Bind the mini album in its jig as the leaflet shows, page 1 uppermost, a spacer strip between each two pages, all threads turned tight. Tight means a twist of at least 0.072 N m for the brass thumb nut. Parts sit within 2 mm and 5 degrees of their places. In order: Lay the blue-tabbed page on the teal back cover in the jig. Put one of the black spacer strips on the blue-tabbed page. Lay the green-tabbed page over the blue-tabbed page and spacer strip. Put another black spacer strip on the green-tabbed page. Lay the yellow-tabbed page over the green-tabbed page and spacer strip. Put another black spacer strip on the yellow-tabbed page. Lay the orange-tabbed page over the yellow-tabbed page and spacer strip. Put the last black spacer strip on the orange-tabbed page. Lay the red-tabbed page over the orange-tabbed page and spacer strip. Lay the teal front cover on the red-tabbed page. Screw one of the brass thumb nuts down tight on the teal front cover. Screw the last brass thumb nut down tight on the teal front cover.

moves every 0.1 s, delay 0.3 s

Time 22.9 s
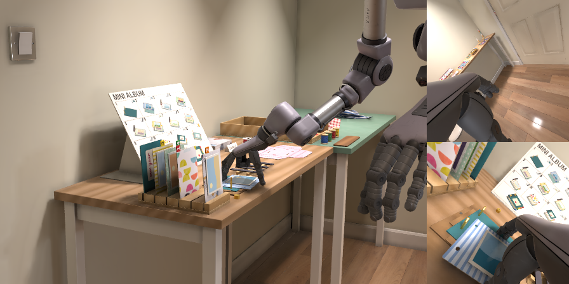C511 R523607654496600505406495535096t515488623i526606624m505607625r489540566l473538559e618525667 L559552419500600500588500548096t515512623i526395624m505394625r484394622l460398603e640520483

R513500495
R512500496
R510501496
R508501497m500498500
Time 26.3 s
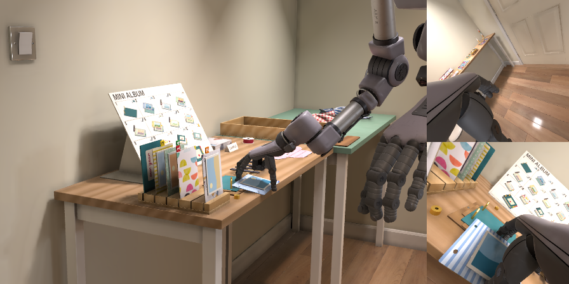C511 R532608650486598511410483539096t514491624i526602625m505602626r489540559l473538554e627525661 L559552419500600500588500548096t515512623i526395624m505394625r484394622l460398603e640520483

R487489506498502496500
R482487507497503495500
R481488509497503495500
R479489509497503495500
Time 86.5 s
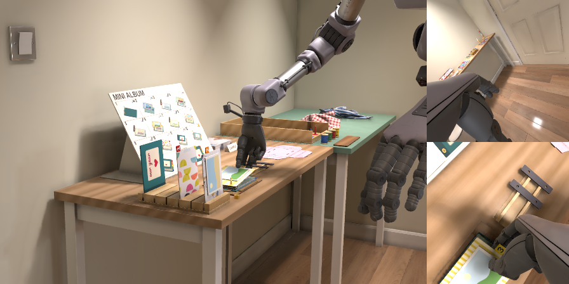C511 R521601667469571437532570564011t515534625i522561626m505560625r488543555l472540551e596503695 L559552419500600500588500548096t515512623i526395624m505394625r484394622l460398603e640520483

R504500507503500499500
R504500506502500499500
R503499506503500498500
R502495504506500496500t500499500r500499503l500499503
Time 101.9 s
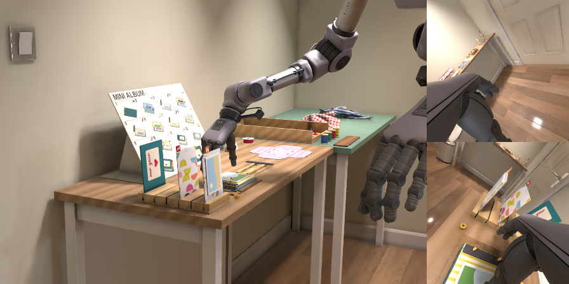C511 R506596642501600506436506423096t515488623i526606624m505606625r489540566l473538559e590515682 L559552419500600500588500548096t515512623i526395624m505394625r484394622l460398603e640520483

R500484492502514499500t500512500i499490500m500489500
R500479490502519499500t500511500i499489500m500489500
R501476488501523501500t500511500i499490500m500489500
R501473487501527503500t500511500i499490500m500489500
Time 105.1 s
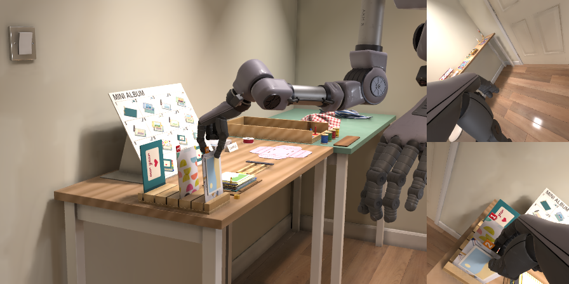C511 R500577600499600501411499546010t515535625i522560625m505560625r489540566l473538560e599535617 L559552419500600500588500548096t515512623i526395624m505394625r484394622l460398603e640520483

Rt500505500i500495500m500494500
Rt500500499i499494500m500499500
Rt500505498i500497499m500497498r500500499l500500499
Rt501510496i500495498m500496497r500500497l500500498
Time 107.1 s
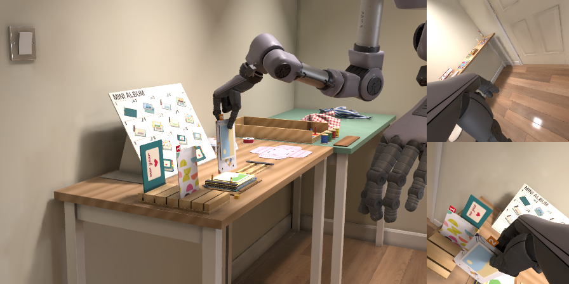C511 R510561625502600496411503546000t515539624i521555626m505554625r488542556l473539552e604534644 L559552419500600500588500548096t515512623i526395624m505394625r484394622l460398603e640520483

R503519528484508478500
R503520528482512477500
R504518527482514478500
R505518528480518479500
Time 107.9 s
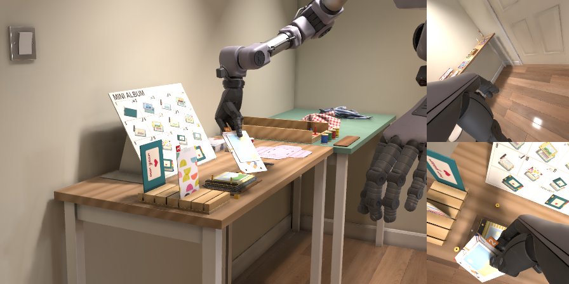C511 R517574649542573446445568549000t515539624i521555626m505554625r488543556l472539551e580491700 L559552419500600500588500548096t515512623i526395624m505394625r484394622l460398603e640520483

R510513524483527494500
R510513523485528495500
R510513522487529496500
R511513521489530498500
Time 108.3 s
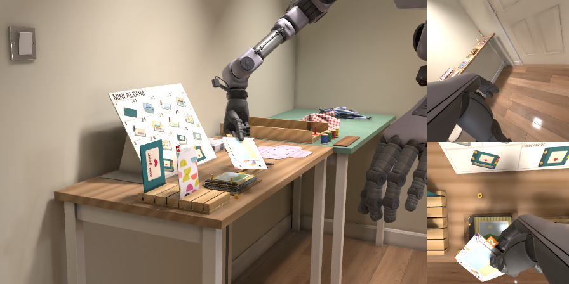C511 R520579658524549416473586542000t515539624i521555626m505554625r488543556l472539551e576479704 L559552419500600500588500548096t515512623i526395624m505394625r484394622l460398603e640520483

R512514520492531498500
R512515518495529498500
R510515514497524499500
R507511509499517500500
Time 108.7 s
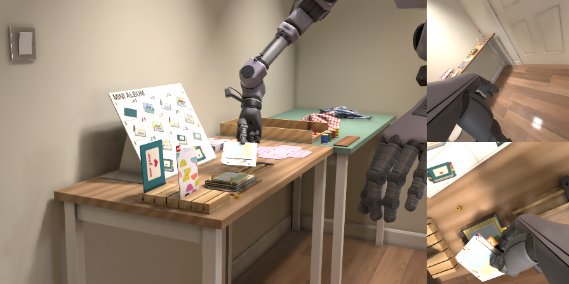C511 R523584667487532406493594533000t515539624i521555626m505554625r488543556l472539551e580478706 L559552419500600500588500548096t515512623i526395624m505394625r484394622l460398603e640520483

R504507505500510500500
R501503502500505500500
hold
hold
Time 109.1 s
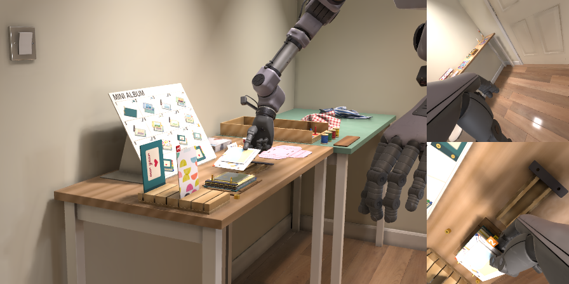C511 R526589673458529414504595530000t515539624i521555626m505554625r488543556l472539551e586480707 L559552419500600500588500548096t515512623i526395624m505394625r484394622l460398603e640520483

hold
R498500497500499500500
R496501493t500512496i499492497m500495498l500501499
R493503487499498499500
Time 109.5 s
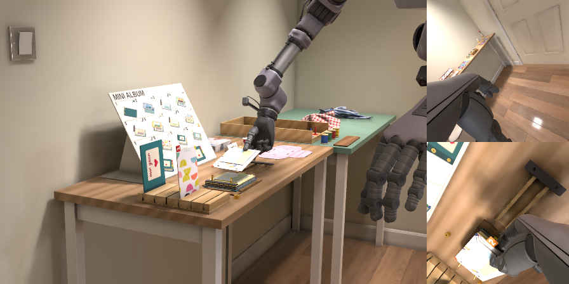C511 R526590673456529415505595529000t515539624i521555626m505554625r488543556l472539551e587481707 L559552419500600500588500548096t515512623i526395624m505394625r484394622l460398603e640520483

R491504483
R491504482499499499500
R493503485
R495502490
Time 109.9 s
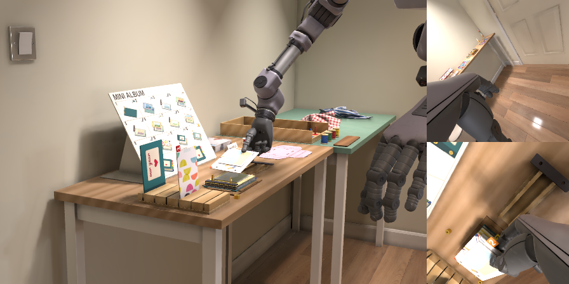C511 R524591670458528414505596529000t515539624i521555626m505554625r488543556l472540551e588483706 L559552419500600500588500548096t515512623i526395624m505394625r484394622l460398603e640520483

R497502494
hold
hold
hold
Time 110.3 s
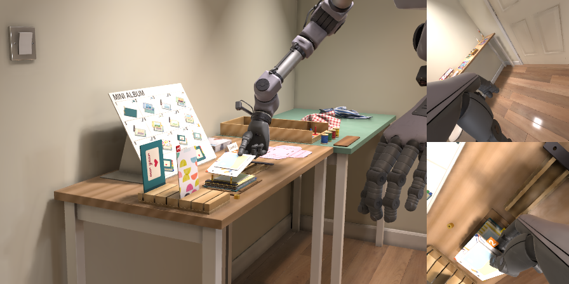C511 R521592664458528413506596528000t515539624i521555626m505554625r488543556l472540550e590488704 L559552419500600500588500548096t515512623i526395624m505394625r484394622l460398603e640520483

R500501500
R501503500
R501505500
R500506500
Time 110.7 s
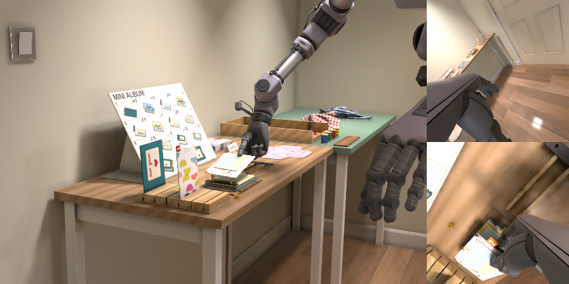C511 R521592664458528414506596528000t515539624i521555626m505554625r488543556l472540550e591489703 L559552419500600500588500548096t515512623i526395624m505394625r484394622l460398603e640520483

R500505500
R500504500
hold
hold
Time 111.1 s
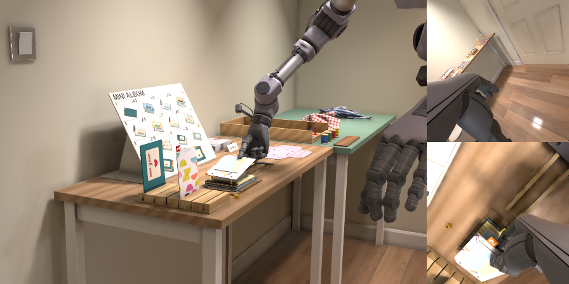C511 R521594663458528413506596528000t515539624i521555626m505555625r488543556l472540550e592492702 L559552419500600500588500548096t515512623i526395624m505394625r484394622l460398603e640520483

hold
R500502500500500499500
R499504500500499498500
R498505500500499497500
R498504500t501509497i500494498m500496498
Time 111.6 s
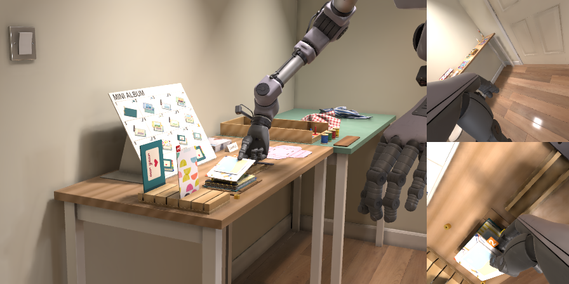C511 R521595663458528413506596528000t515539624i521555626m505555625r488543556l472540550e592493701 L559552419500600500588500548096t515512623i526395624m505394625r484394622l460398603e640520483

R500503501500500499500t500503499i500498499m500499499
Rt500499500i500501500m500501500
R500500500
Rt500499500i500501500m500501500
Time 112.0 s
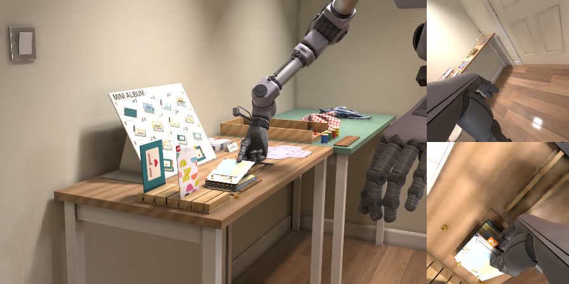C511 R520597663460529413509596528000t515539624i521555626m505555625r488543556l472540550e592495700 L559552419500600500588500548096t515512623i526395624m505394625r484394622l460398603e640520483

Rt500499500i500501500m500501500
Rt500497500i500503500m500503500
Rt500496500i500504500m500504500
hold
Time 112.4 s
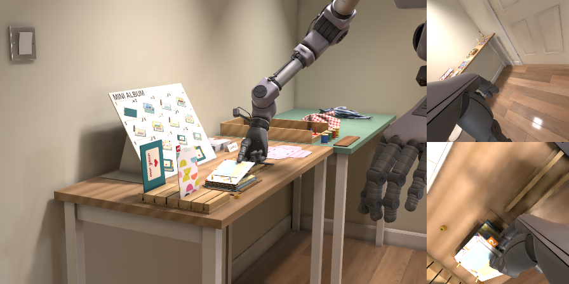C511 R520597664460529413509596528004t515538624i521557626m505556625r488543556l472540550e592496699 L559552419500600500588500548096t515512623i526395624m505394625r484394622l460398603e640520483

hold
R500500500501501499500
R501502500506503495500
R501503500512505490500
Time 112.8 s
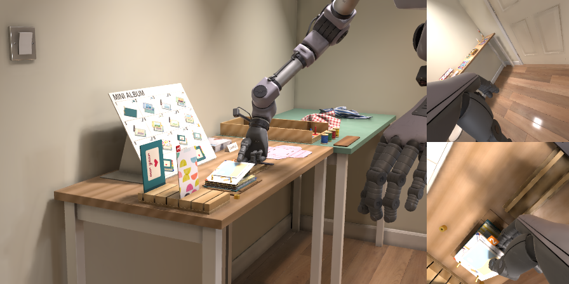C511 R521597664460529413509596528011t515534624i522560626m505560625r488543556l472540550e592496700 L559552419500600500588500548096t515512623i526395624m505394625r484394622l460398603e640520483

R501501499515504490500
R500500500517502491500
R500501502517501492500
R500501503517500492500
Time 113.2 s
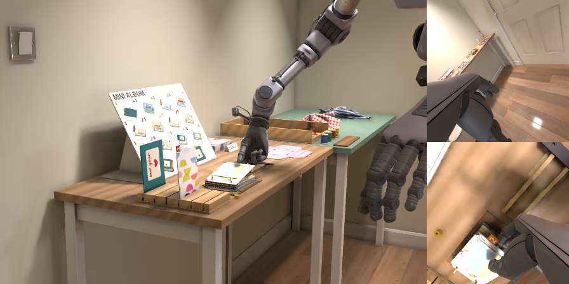C511 R521598664460540417517592536012t514533624i522561626m505561626r488543556l472540550e594496700 L559552419500600500588500548096t515512623i526395624m505394625r484394622l460398603e640520483

R502501505517500492500
R502501506516500492500
R503501507513500494500
R503499508509500496500
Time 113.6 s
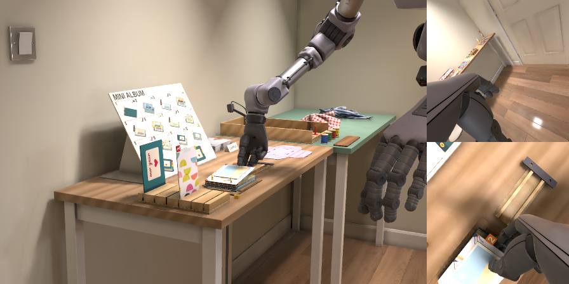C511 R521599665466564431529577557012t514533624i522561626m505561626r488543556l472540550e596500697 L559552419500600500588500548096t515512623i526395624m505394625r484394622l460398603e640520483

R503495506511500495500
R502489503515500492500t500499500i500501500m500501500r500498505l500499504
R500483500520500490500t500496500i500504500m500504500r500499505l501498506
R500480501523500489500t500492500i501507500m500508500r500500506l501498506
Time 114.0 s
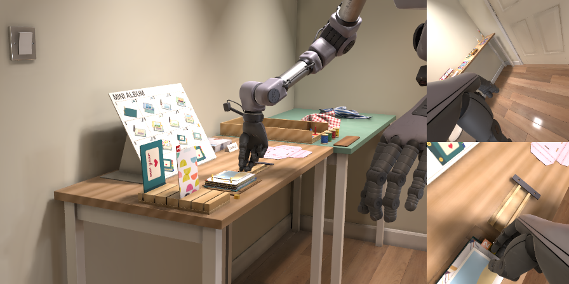C511 R523600668472578445535562570012t514533624i522561626m505561625r488543556l472540550e596504694 L559552419500600500588500548096t515512623i526395624m505394625r484394622l460398603e640520483

R500480500522500489500t501492500i501507500m500508500r500499505l500499505
R501485500517501491500r500499505
R501492500510501494500l500500502
R501497500504500497500t500499500
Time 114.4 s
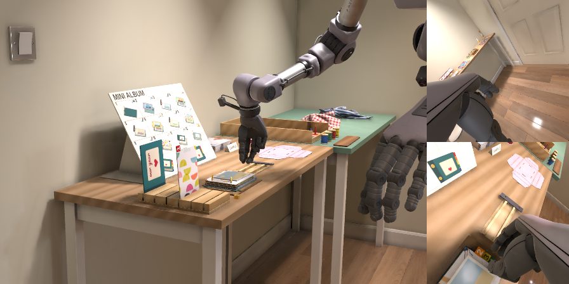C511 R524594671484593469542535584019t514530624i522564626m505564625r488542561l473538556e595511687 L559552419500600500588500548096t515512623i526395624m505394625r484394622l460398603e640520483

R500500500
Rr500499500l500500501
Ri500501500
Rt500496501i501506501m500496498
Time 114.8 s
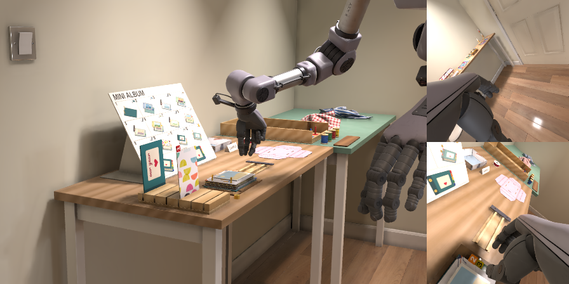C511 R524590671492598484545517588030t515525624i522569626m505569626r489541566l473538559e593517679 L559552419500600500588500548096t515512623i526395624m505394625r484394622l460398603e640520483

Rt499485502i501517502m500483486
Rt500473501i503528501m500477469
Rt500469498i503528498m500480459
Rt501477496i502519496m500491467
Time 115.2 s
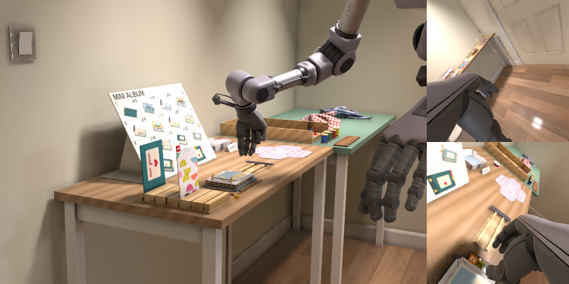C511 R524590671492598484545517588032t515523625i523572626m505567624r489540566l473538560e593518679 L559552419500600500588500548096t515512623i526395624m505394625r484394622l460398603e640520483

Rt500488497m500499481
Rm500499491
Rm500499495
hold
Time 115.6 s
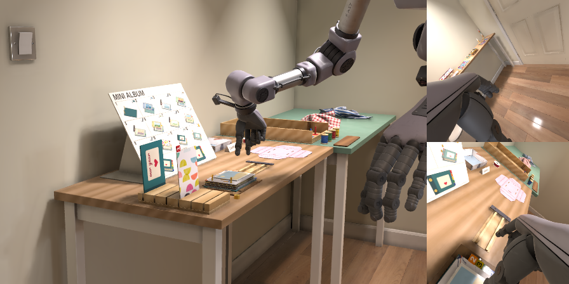C511 R524590671492598484545517588067t515491624i525601626m505544581r489540566l473538560e593518679 L559552419500600500588500548096t515512623i526395624m505394625r484394622l460398603e640520483

R500500500500499500500t500501501i500501500
R500500502498495499500t500505501i500497500
R500501506495488496500t500508502i499494500
R500501512490478493500t500511501i499491499
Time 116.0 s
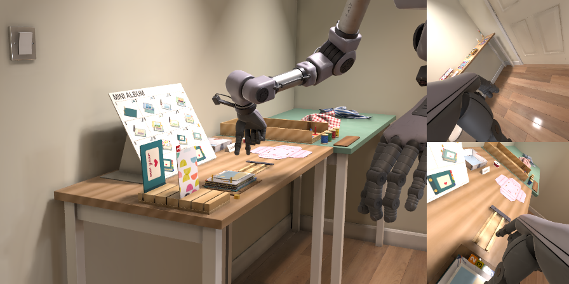C511 R524590671492598484545517588069t515488623i525601626m505544574r489540566l473538560e593518679 L559552419500600500588500548096t515512623i526395624m505394625r484394622l460398603e640520483

R499501515486469491500t500511501i499491497
R499501517483463490500t500509500i499490493
R499502518481460490500t500505499i499490489
R500502518480460492500t500502496i500490486
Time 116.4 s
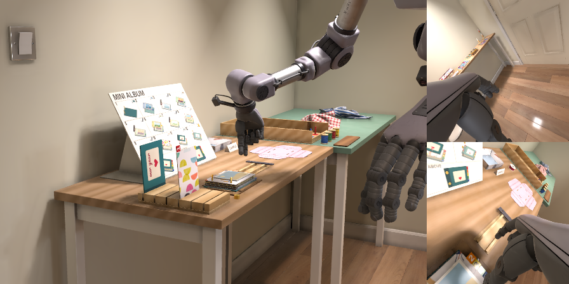C511 R525590674504596474524524594057t515496625i525592626m505543574r489540566l473538560e592513685 L559552419500600500588500548096t515512623i526395624m505394625r484394622l460398603e640520483

R501502517480461495500t500504492i499491490
R502501517480462498500t500508489i499491495
R502501517480463501500t500509486i499490499
R502501516481464504500t500510490i499495500
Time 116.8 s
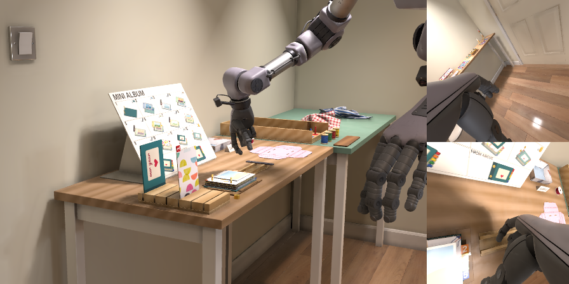C511 R526591681537584460476550583041t515505624i524578612m505543574r489540566l473538560e587499696 L559552419500600500588500548096t515512623i526395624m505394625r484394622l460398603e640520483

R503501515483466506500t500510494i500495500
R504501514484469508500t500511498
R505502514485470510500t500501499i500496499
R505502514487471513500t500501499i499495498m500500498r500501499l500500498
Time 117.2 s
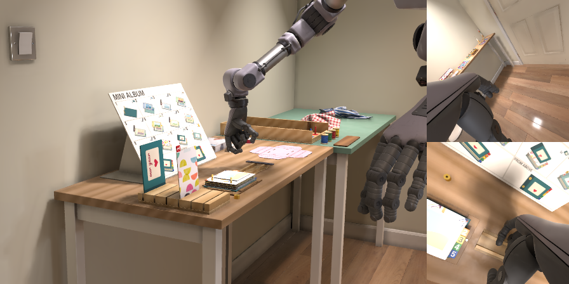C511 R528591688556574463439567542025t515516609i523569610m505543574r489540566l473538560e582489702 L559552419500600500588500548096t515512623i526395624m505394625r484394622l460398603e640520483

R506503513489473514500t500499500i500500501m500501500r500500501l500499500
R507503513491474515500t500504500i500502501m500500501r500500501
R506503512492475516500t500504501m500500501r500500501l500500501
R507504513494475517500t500501500i500499499
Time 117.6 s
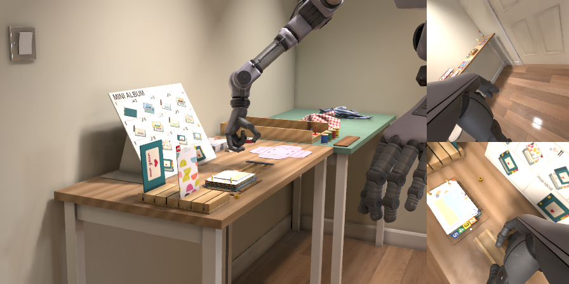C511 R530592694558577473420560497017t515521608i522564608m505544573r489540565l473538559e580484703 L559552419500600500588500548096t515512623i526395624m505394625r484394622l460398603e640520483

R507505512495476517500t501503499i500495498m500500497r500500498l500501498
R508505512497477518500t500500499i500499500m500499500r500500499l500500499
R509505512498478519500t500502500i500502501m500500501r500500501l500500501
R509505512500479520500r500500501l500500501
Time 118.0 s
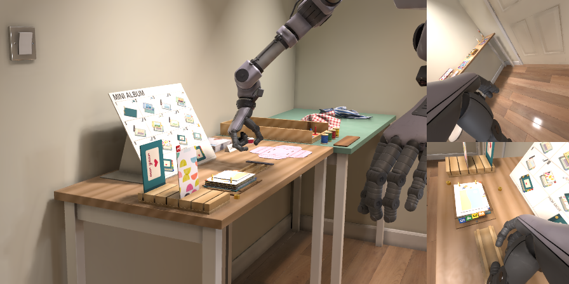C511 R532594700546587484416538461015t515525608i523566609m505544574r489540566l473538560e580482704 L559552419500600500588500548096t515512623i526395624m505394625r484394622l460398603e640520483

R508505511501480521500l500500501
R508505511502482520500
R508505509502485517500
R505505506502489512500
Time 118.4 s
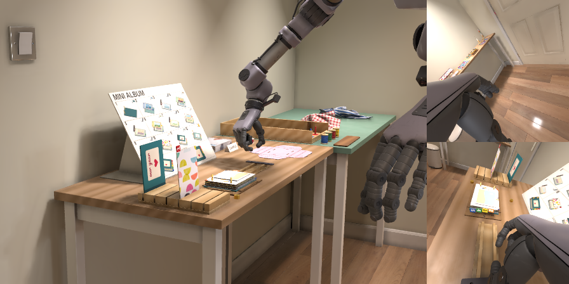C511 R535596706523597494425514435014t516526608i523566610m505544575r489540566l473538560e582482705 L559552419500600500588500548096t515512623i526395624m505394625r484394622l460398603e640520483

R503503504502494508500
R501501502501497504500
R501500501
hold
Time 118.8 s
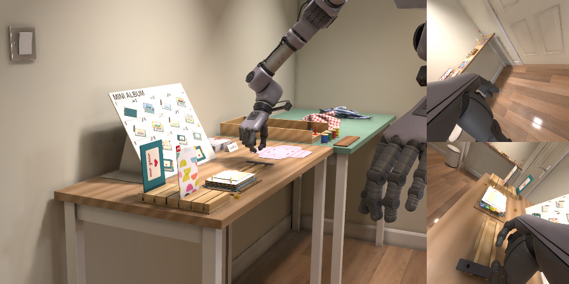C511 R536599710502600499437501422014t516527608i523567610m505544575r489540566l473538560e584484705 L559552419500600500588500548096t515512623i526395624m505394625r484394622l460398603e640520483

hold
R501505502500499500500
R502510504
R503517505500499500500
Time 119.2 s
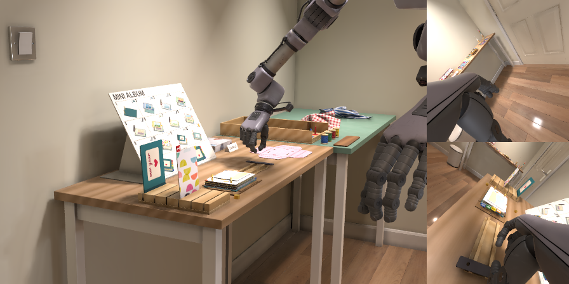C511 R537599710500600500438500421014t516527608i523567610m505544575r489540566l473538560e585484705 L559552419500600500588500548096t515512623i526395624m505394625r484394622l460398603e640520483

R503520506
R502519504500499500500
R502515502
R501510501
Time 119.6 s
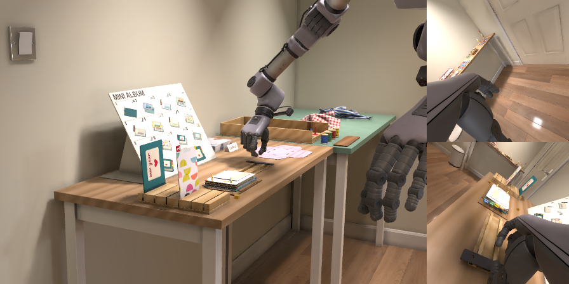C511 R538604712500600500440500420014t516527608i523567610m505544575r489540566l473538560e585490702 L559552419500600500588500548096t515512623i526395624m505394625r484394622l460398603e640520483

R501506500t500502500i500498500
Rt500505500i500495500
hold
Ri500495500
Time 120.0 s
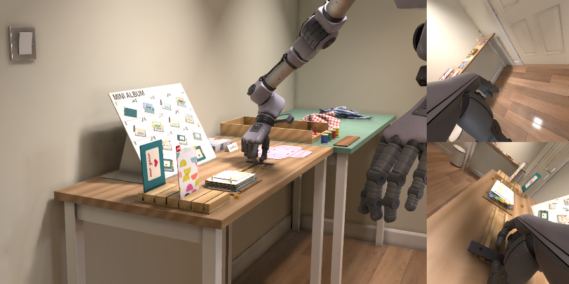C511 R538610712499600500440499420014t516527608i523567610m505544575r489540566l473538560e582499695 L559552419500600500588500548096t515512623i526395624m505394625r484394622l460398603e640520483

Ri500495500
Rt500501500i500495500
Rt500498500i500499499
Rt500501499i500498498m500500498r500500499l500500499
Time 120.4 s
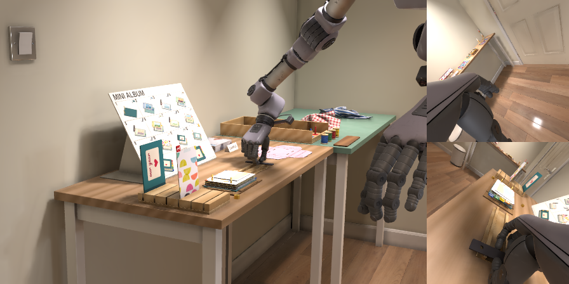C511 R538610713500600500440500420006t516531608i522561610m505544575r489540566l473538560e582500694 L559552419500600500588500548096t515512623i526395624m505394625r484394622l460398603e640520483

Rt501503498i500497497m500500497r500500497l500500497
Rt501505498i500496498
Ri500496499m500500497r500500497
Rt500504499m500500497r500500497l500500498
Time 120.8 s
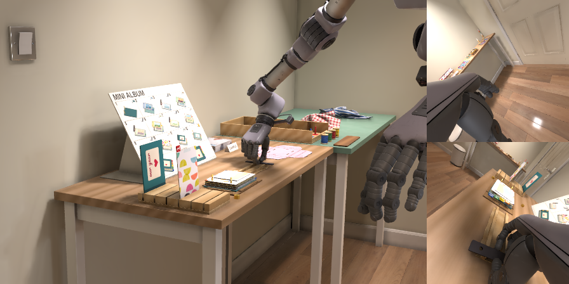C511 R538610713500600500440500420006t516530608i522559609m505544574r489540566l473538559e582500694 L559552419500600500588500548096t515512623i526395624m505394625r484394622l460398603e640520483

Rm500500497l500500498
Rm500500497r500500497l500500498
R500499500m500500497r500500497l500500498
R500496500
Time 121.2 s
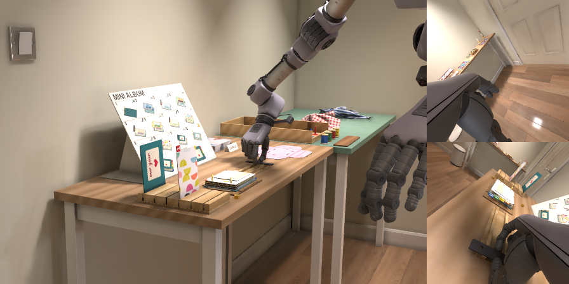C511 R538610713500600500440500420005t516531608i522558609m505544570r489540562l473538556e582500694 L559552419500600500588500548096t515512623i526395624m505394625r484394622l460398603e640520483

R499489499m500500497r500501498l500501498
R497483495
R492477485
R487476471m500501499r500501499l500501499
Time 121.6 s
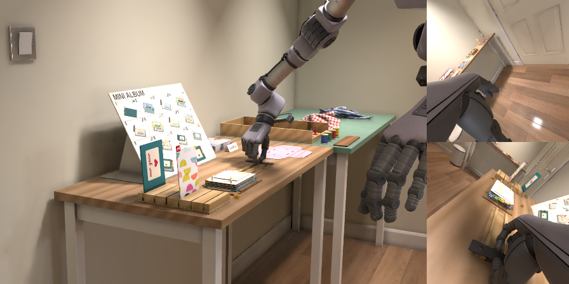C511 R538608712500600500440500420005t515531608i522558610m505544567r489540559l473538554e583499695 L559552419500600500588500548096t515512623i526395624m505394625r484394622l460398603e640520483

R482485457
R478495446
R476500441
R476501444500501500500
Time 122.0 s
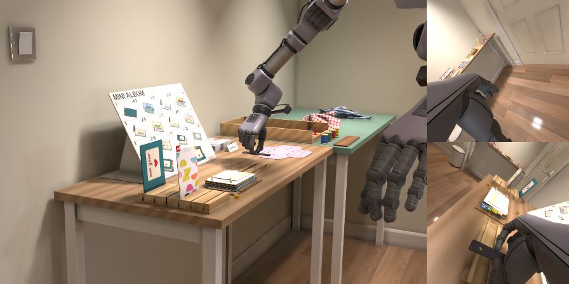C511 R534599704500600501440500420005t515531608i522558610m505544564r488541557l473539552e585485704 L559552419500600500588500548096t515512623i526395624m505394625r484394622l460398603e640520483

R476501446
R477501449
R476500448500501500500
R475501446
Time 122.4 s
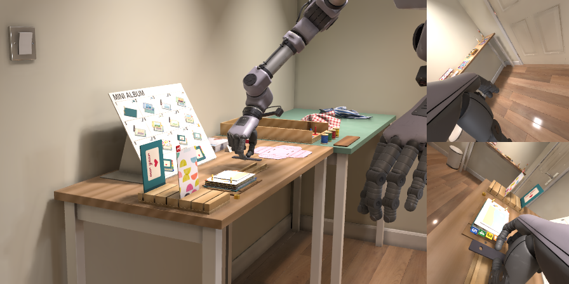C511 R524599680500600500440500420006t515531608i522558610m505545564r488542557l472539552e585485704 L559552419500600500588500548096t515512623i526395624m505394625r484394622l460398603e640520483

R477501449500501501500
R480501455
R486500469
R491501481
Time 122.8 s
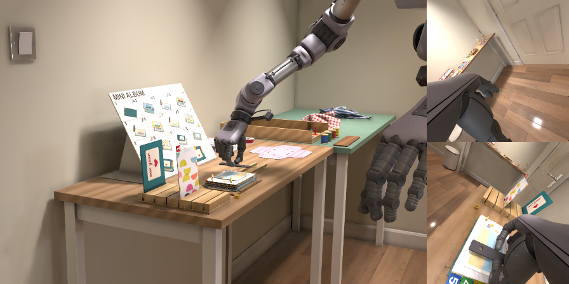C511 R514599657501600500439500421006t515531608i522558610m505545564r488542557l472539552e590501696 L559552419500600500588500548096t515512623i526395624m505394625r484394622l460398603e640520483

R496501492
R499500498500501500500
hold
hold
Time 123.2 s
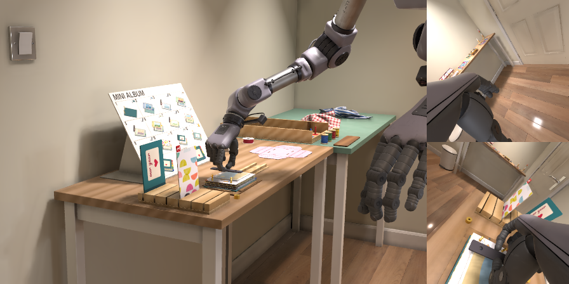C511 R508600645500600500439500421006t515531608i522558610m505545564r488542557l472539552e590512685 L559552419500600500588500548096t515512623i526395624m505394625r484394622l460398603e640520483

R498501496
R495502491
R493503486501499500500
R492504484
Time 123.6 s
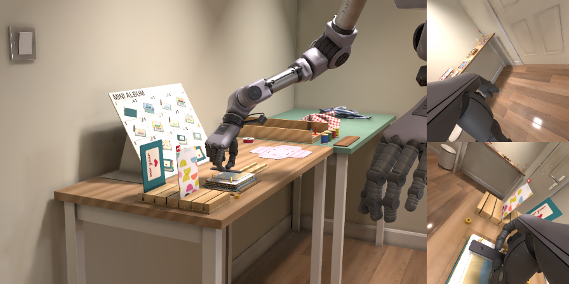C511 R508600645500600500438500422006t515531608i522558610m505545564r488542557l472539552e590513684 L559552419500600500588500548096t515512623i526395624m505394625r484394622l460398603e640520483

R495505489
R498505496
R500505500
hold
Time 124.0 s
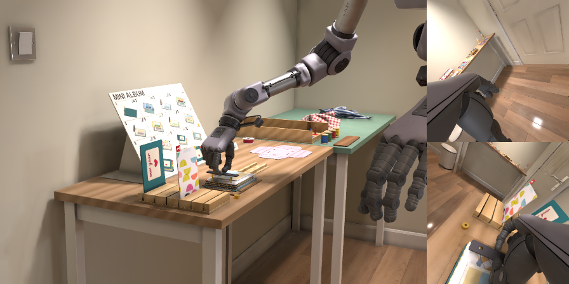C511 R505601639500600500439500421006t515531608i522558610m505545564r488542557l472539552e589517679 L559552419500600500588500548096t515512623i526395624m505394625r484394622l460398603e640520483

R500501501
hold
hold
hold
